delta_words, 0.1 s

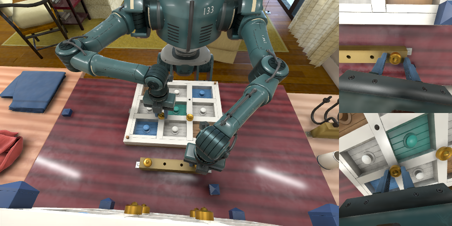R -44 534 334, 0 100 0, 98 0 -20, 29. L 92 541 130, 0 100 0, 96 -1 -28, 44. Base. Camera 599, -2 84 54, 100 2 0

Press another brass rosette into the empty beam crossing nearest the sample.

R down 6 close 28 L right 0 B500500500
